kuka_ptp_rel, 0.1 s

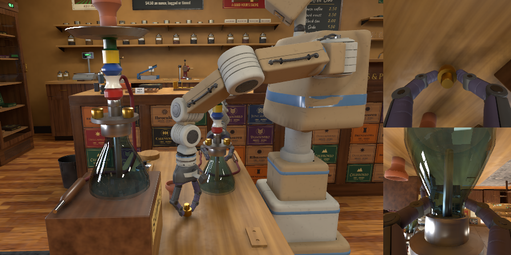R joints 69 26 -114 107 3 -12 -28, 326 64 120, 15 87 -47, -98 17 0, 50, tips 0 -33 145, 0 34 146. L joints 90 23 -124 76 -55 6 6, 441 267 26, 0 0 -100, 76 65 0, 23, tips 0 20 145, 0 -19 146. Torso joints 437. Base. Camera 444 1052 462, -3 -97 -22, -100 3 -1

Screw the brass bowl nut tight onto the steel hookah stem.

R: PTP_REL {A1 -0.07, A2 -0.10, A3 -0.04, A4 -0.05, A5 0.04, A6 -0.13, A7 -0.19}
R: GRIP(34.9)
L: PTP_REL {A1 2.44, A2 1.25, A3 2.41, A4 2.96, A5 -3.49, A6 0.20, A7 6.12}
L: GRIP(8.3)
